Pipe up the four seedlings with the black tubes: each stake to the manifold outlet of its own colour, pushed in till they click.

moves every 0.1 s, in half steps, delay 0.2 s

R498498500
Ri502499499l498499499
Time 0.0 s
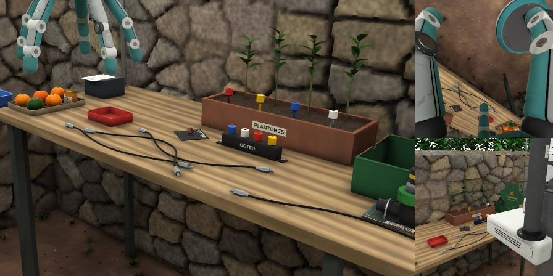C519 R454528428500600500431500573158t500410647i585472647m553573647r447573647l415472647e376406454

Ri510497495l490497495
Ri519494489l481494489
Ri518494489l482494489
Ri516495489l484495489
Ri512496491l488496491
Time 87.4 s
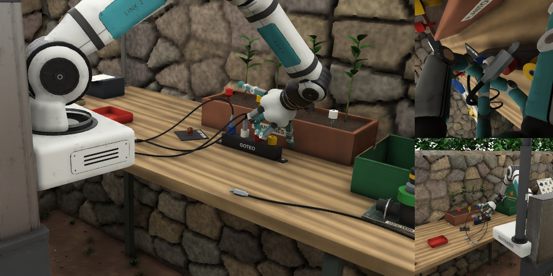C519 R540594567456561566440535428007t500484632i610464631m510514632r499501634l389464631e497488496

R498498498t500505500i504499496m497496500
R500498494t500505500m496495499r501499499
R502498490t500506499m496495499
Rt500507499m495494499
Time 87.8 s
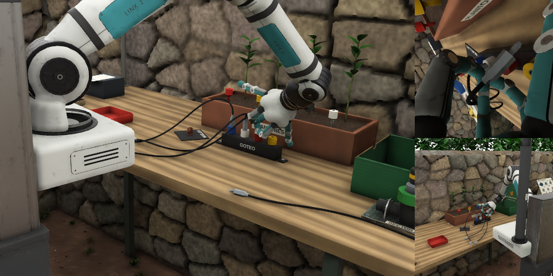C519 R540594567456561566440535428002t500489633i608465633m508511634r499501634l388464630e497488496

R500498496t500507498m494493500
Rt500508498m494492499
Rt500508498m493491496
R498498498t500507494i504499496m493491492r504495495
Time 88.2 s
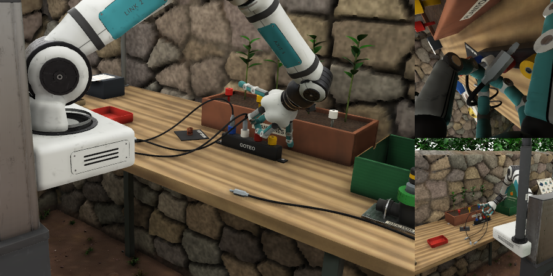C519 R540594566456561566440535428000t500491635i608465633m507510636r498502636l388464630e497488495

Rt500516484i502499498m486483483r510486485l501501501
Rt500524471i499500501m481476471r516479473l504501503
Rt500527467i498501502m479475466r518476467l496499495
Rl502501501
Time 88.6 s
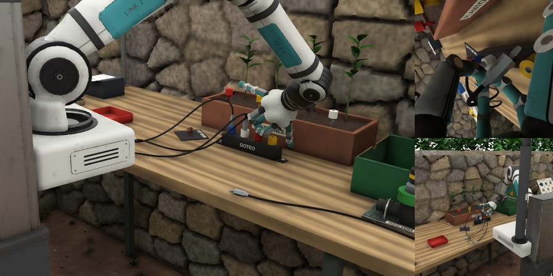C519 R540594566456561566440535428000t500494635i608465633m507506638r497504637l389464631e497488495

Rl511504508
Rl511504508
Rm478480469l525508514
Rr516476469l527508512
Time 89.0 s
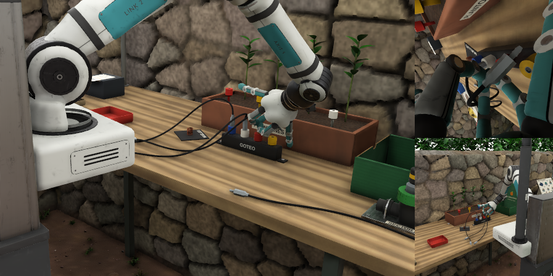C519 R540594566456561566440535428000t500495634i606466635m508501636r498504635l396466637e497488495

Rl527509510
Rl528509507
Rl529509504
Rl529509501
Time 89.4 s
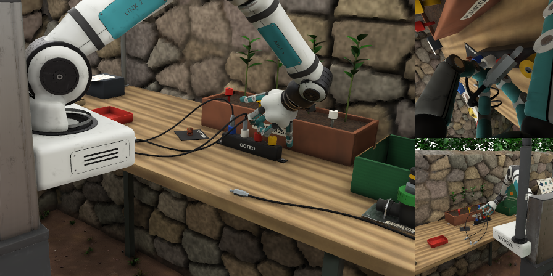C519 R540594566456561566440535428000t500495634i606466635m509500635r499504635l430477654e497488495

Rl529509498
Rl526508496
Rl520507495
Rl517506494
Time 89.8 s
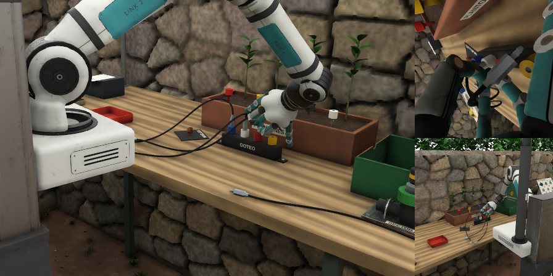C519 R540594566456561566440535428000t500495634i606466635m509500635r499504635l464488658e497488495

Rl513505495
Rl510504494
Rl508503494
Rl507502495
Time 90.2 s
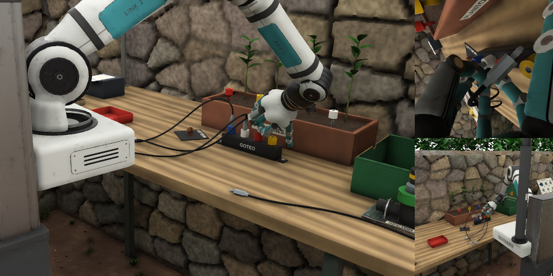C519 R540594566456561566440535428000t500495634i606466635m509500635r499504635l486495651e497488495

Rl508502494
Rl508502494
hold
hold
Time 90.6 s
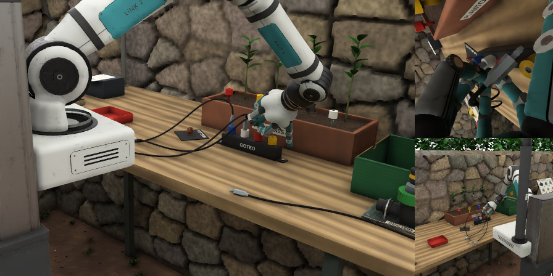C519 R540594566456561566440535428000t500496633i606466635m509500635r500505636l492498647e497488495

hold
hold
hold
hold
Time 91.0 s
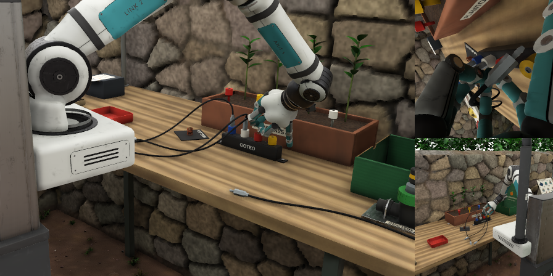C519 R540594566456561566440535428000t500498632i606466635m509499634r500506636l493497646e497488495

R500500498
hold
R500502496
R500502496
R500506498
R498510498
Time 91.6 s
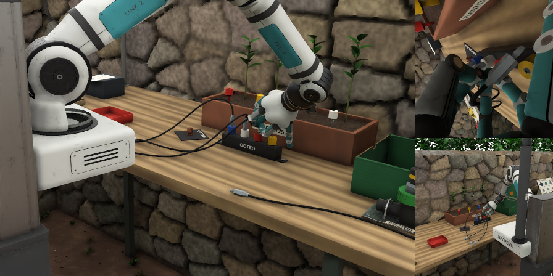C519 R540594566456561566440535428000t500498632i606466635m509499634r500506636l493497646e497488495

R498512498
R498512498
R500512500
R500510500
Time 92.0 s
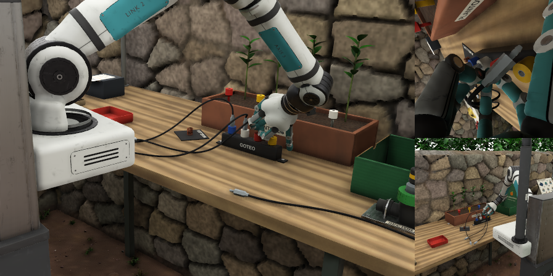C519 R540596566456561566441535428000t500498632i606466635m509499634r500506636l493497646e498489496

hold
R496508500
hold
hold
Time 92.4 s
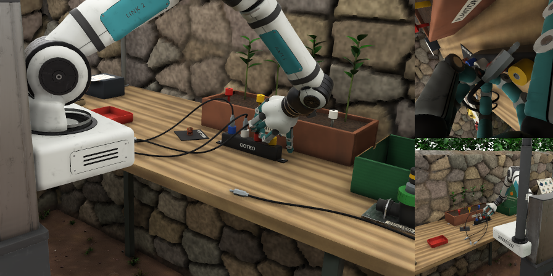C519 R541598565456561566441536428000t500497631i606466635m509499634r500506636l493497646e499490496

hold
hold
R496498500
R496488498500500500500
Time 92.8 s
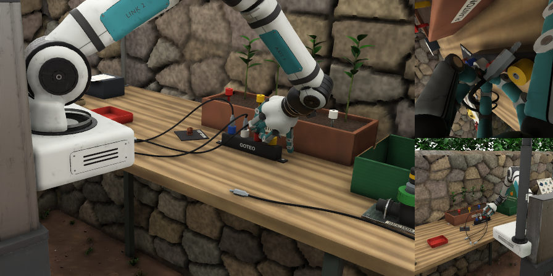C519 R541598565456561566441536428000t500497631i606466635m509499633r501506636l493497646e499490496

R496472490498500498500
R500460478492500494500
R502458460482500488500
R502468444470500482500
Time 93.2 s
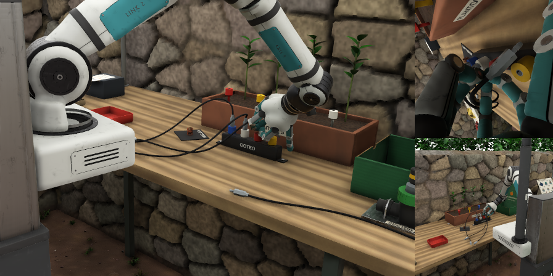C519 R540595565457562565441535427000t500498631i606466635m509499633r501506636l493497645e497488495

R500484432460500476500
R494502428454502472500
R490518430452502470500
R488532432450500470500
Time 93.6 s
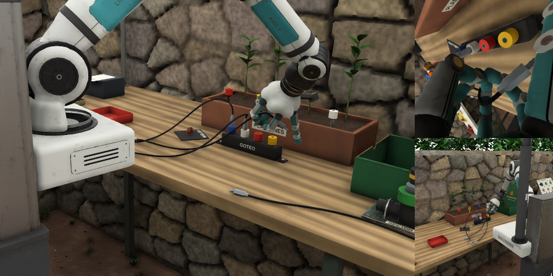C519 R541589555464576554444529422000t500498631i606466635m509499633r501506636l493497645e488477491

R488544440452500472500
R488552448458502474500
R488556460468502478500
R490556472478500484500
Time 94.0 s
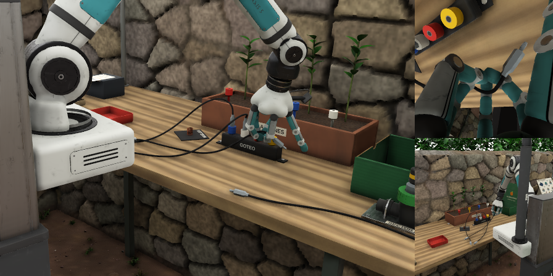C519 R540597537487597519447510415000t500498631i606466635m509499633r501506636l493497645e478470491

R492550482486500492500
R496540490492500496500
R498526494
R498514498
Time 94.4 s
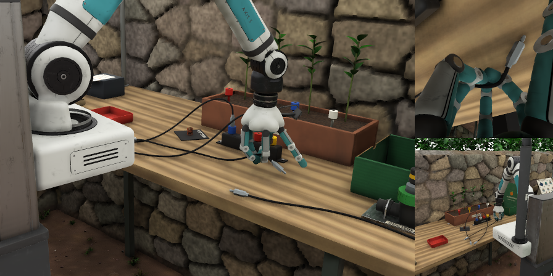C519 R538609530498600502447501415000t500498631i606466635m509499633r501506636l493497645e479471495

R498504498
hold
hold
hold
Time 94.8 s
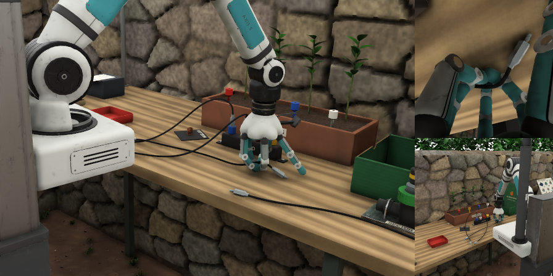C519 R538613530499600500447500415000t500498631i606466635m509499633r501506636l493497645e481473496

Rt500501491i506498494m494502491r499495489l455486510
R498496498t500476502m511522501r482519497l404469492
R498498498t500470504i506498494m512524502r479524502l394466481
Rt500469512i506498494m515526509r481523508l402468467
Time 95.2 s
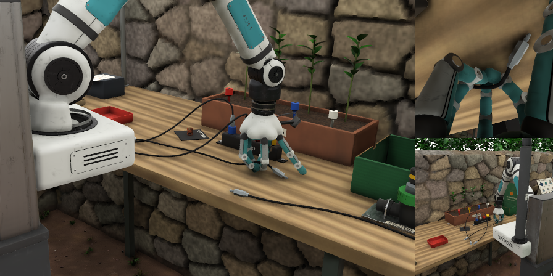C519 R538612530500600500447500415000t500496629i608465634m510500632r499506633l486495648e481473496

Rt500481509i506498494m508519508r488514508l455486473
Rl489497490
Ri504499496l501500501
Rt500500499i504499496r499501501
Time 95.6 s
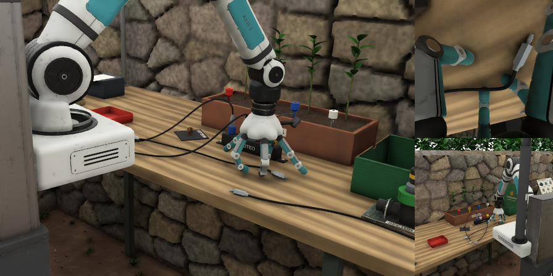C519 R538613530499600500447500415054t500465639i609465632m523526638r480529639l385463627e481473496

Rt500501499
Rl500500499
Rl501500500
Rt500499501i504498496
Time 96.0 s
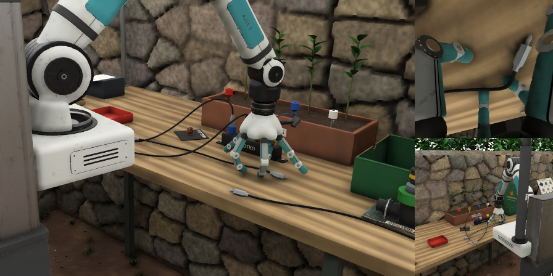C519 R538613530499600500447500415061t500462640i610465632m523531641r477531641l387463629e480473496

Rl499500500
Rt500499501
Ri501500498
R500496498
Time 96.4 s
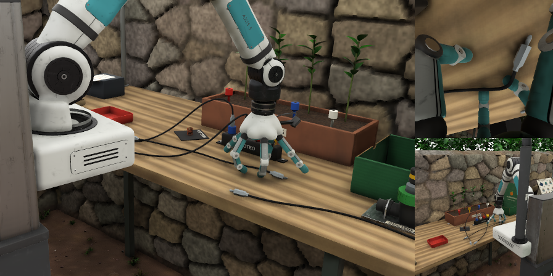C519 R538613530499600500447500415062t500462640i612464630m523531641r477531641l388463629e481473496

Ri501500499
Ri502499498
Ri502499498
Ri503499497
hold
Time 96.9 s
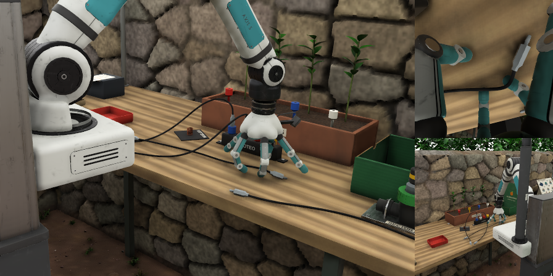C519 R538612530499600500447500415062t500461641i611464631m523531641r477531641l387463629e480473496

hold
R496494496488500506500
R494488492476498514500
R492478490468494520500
R492470488464492524500
R492466492470490520500
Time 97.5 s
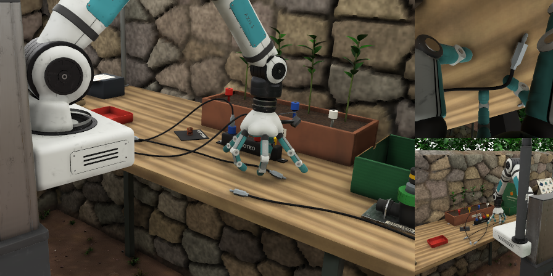C519 R537611529494599491448490415062t500461641i611464631m523531641r477531641l387463629e481474498

R494470496480490514500
R496482498490494508500
hold
hold
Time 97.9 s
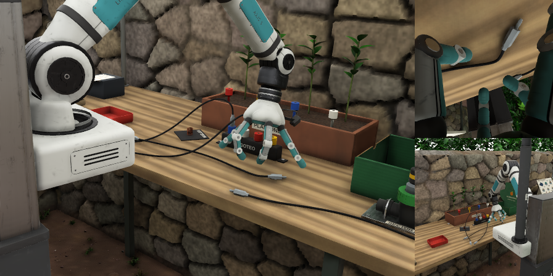C519 R536605527483594471456466417062t500461641i611464631m523531641r477531641l387463629e483478503

hold
hold
hold
hold
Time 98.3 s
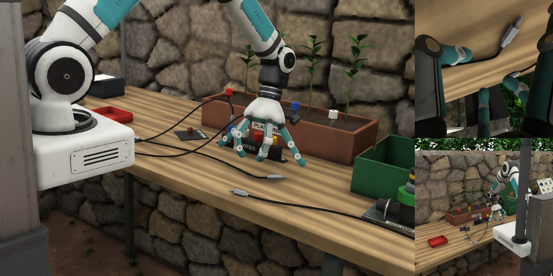C519 R536604527481593468459463417062t500461641i611464631m523531641r477531641l387463629e484479504

hold
hold
hold
hold
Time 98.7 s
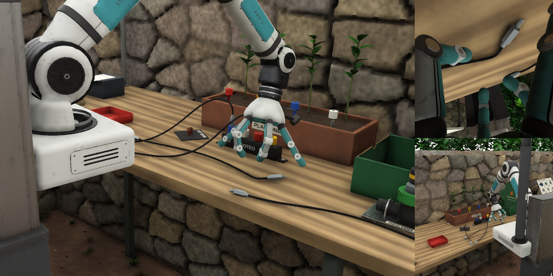C519 R536604527481593468459463417062t500461641i611464631m523531641r477531641l387463629e484479504

hold
hold
hold
hold
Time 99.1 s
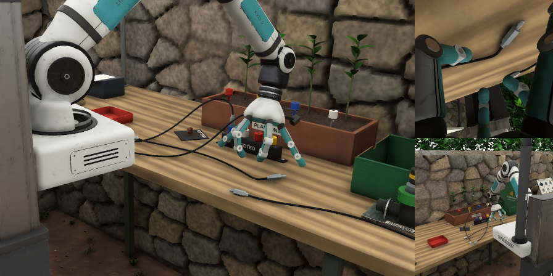C519 R536604527481593468459463417062t500461641i611464631m523531641r477531641l387463629e484479504

hold
hold
R500498496504496500500t500502497i502499498m499498497r501499497
R502498492508490500500t500506493m497496493r503496493
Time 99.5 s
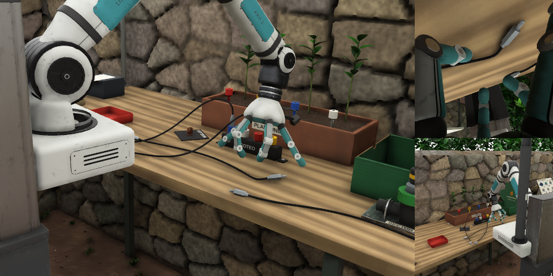C519 R536604527481593468459463417062t500461641i611464631m523531641r477531641l387463629e484479504

R506498488514482498500t500509492m495493492r505493492
R510498486520476498500t500510495m494492495r506492495
R510498484522474496500t500507498m493491498r507491498
R510500484524472494500t500505499m496495499r504494499
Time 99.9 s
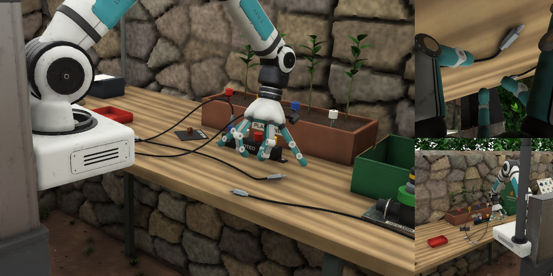C519 R536604526484595472465468412052t500467635i612463630m520527635r480527635l387463629e483477502

R510500482522470494500t500503500m497496500r504495500
R510498482520470494500t500503500m498497500
R510498484520472492500t500504500r502498500
R508500486518474492500t500503499m500500499r501499499
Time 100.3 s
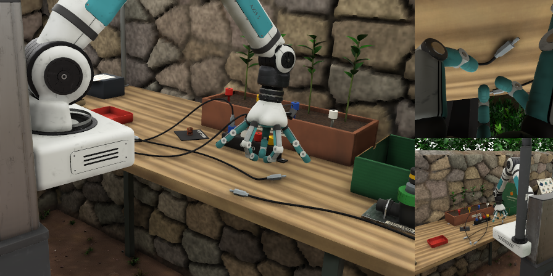C519 R539605523492599486485485402034t500474633i612463630m514520633r486519633l387463629e480472495

R506498488514480492500t500506497i499500501m498497497r502496497l502501502
R504498492510488494500t500501500i501500499m499499500r500499500l501500500
R502498496504494498500t500502499i500501500m498497499r502497499l501500501
Rt500499501i501500499m500500501r499501501l499500499
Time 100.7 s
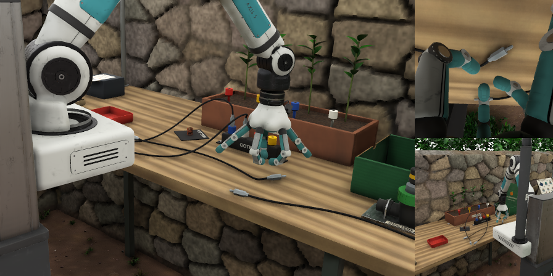C519 R541605520499600498504498400027t500479632i612463630m513518632r488517632l387463629e478469491

Rt500499501i502499498
hold
R498500498l498499498
R502508496i501500499
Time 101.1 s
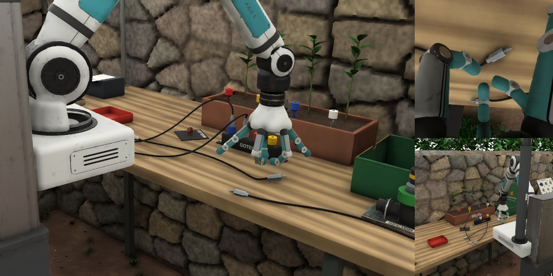C519 R542605520500600500506500400024t500480632i611464631m512516632r488516632l388464630e478469490

R506518496
R510530496l499500499
R510540494
R508538494
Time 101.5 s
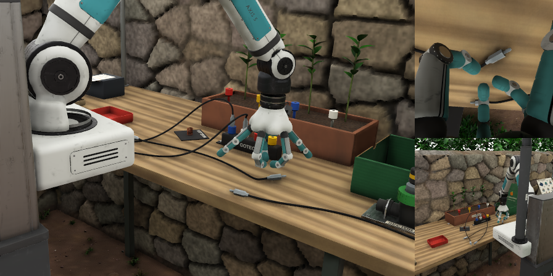C519 R542607520500600500506500400026t500479633i613463629m512516632r487517632l387463629e479470490

R504530496502502498500l499499499
R500518498l498499498
R500508498
R500502498l499500499
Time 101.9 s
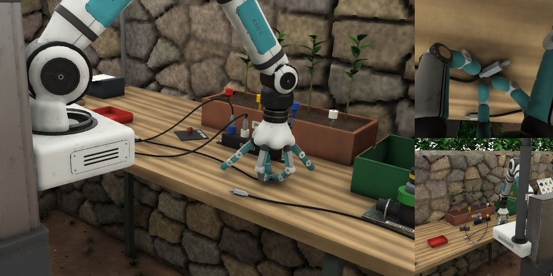C519 R544615519500600500506500400026t500479633i613463629m512516632r487517632l389464631e485474492

hold
hold
R498500498t500503500m498498501r502498500
R498502500t500505500m497497501r503496500
Rt500505500m497496500
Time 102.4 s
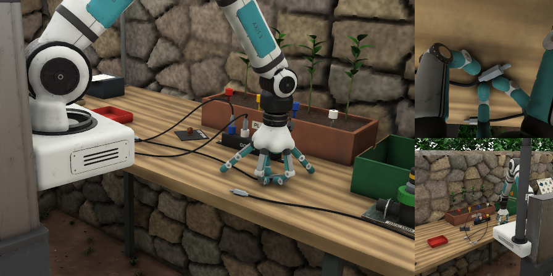C519 R545616519500600501505500400026t500479633i613463629m512516632r487517632l387463629e485475492

R498502498t500505500m497496500r503496500
Rt500505500m497496500r503496500
R498502498t500504500m498496500
Rt500499500m501500500r503496500
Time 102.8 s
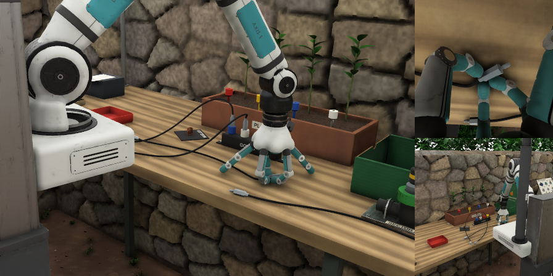C519 R545617519500600500505500400016t500484632i613463629m509513632r490513632l387463629e485475492

Rr503496500
Rt500503498i499500501m499497498r501498498
Rt500510494i496501504m495493495r504495495l504501504
Rt500515490i494502505m492489491r506492491l506502505
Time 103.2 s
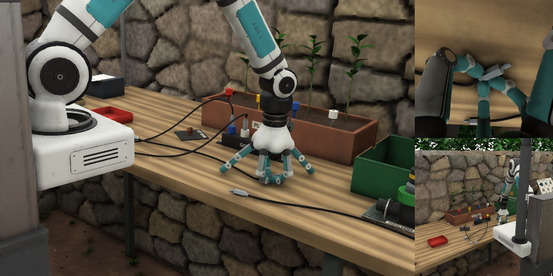C519 R545617519500600500505500400011t500485632i613463629m509512632r494508632l387463629e485475492

Rt500514489i494502506m491488490r507491491l506502505
Rt500513489i494502505r507491491l506502505
Rt500513489i494502505l506502505
R498500500l506502505
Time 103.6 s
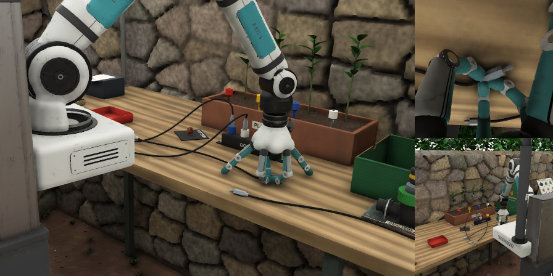C519 R545617519500600501505501400006t500489631i609465633m507510631r494508630l391465632e485475492

R496492504i494502505l506502505
R494480510
R490460522502500500500i494502505l506502505
R486442534506500502500l506502504
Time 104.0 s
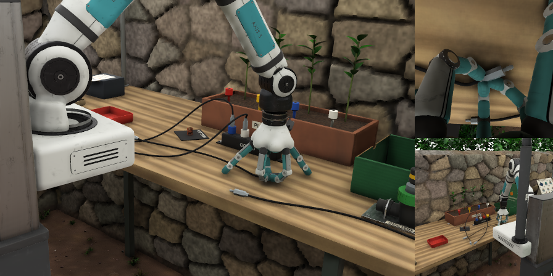C519 R544616520500600501505501400005t500490631i605466636m507510631r495507630l395466636e485475492

R484430540514504504500
R486424542520508504500
R490424544528512508500l503501502
R494428546536516514500l504501502
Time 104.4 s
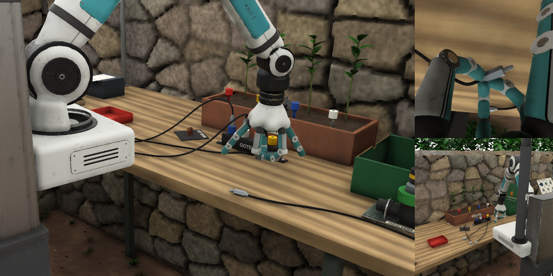C519 R541603528499600508503508400005t500490631i600468640m507510631r495507630l402468641e478470491

R500438550542522522500
R502450552544526530500
R502466558542526540500l503501501
R500480564540526548500
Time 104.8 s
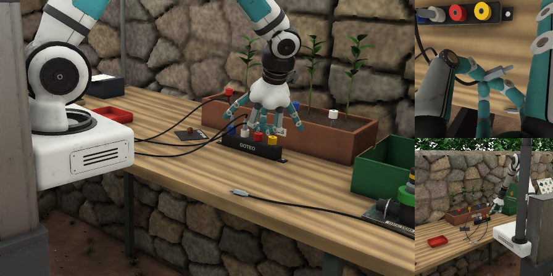C519 R540588540490593535487534407005t500489631i600468640m506510631r495507630l406470643e473465487

R494496570532524556500l503501501
R488510574524520558500l503501501
R486522570516514554500
R488528560510508544500
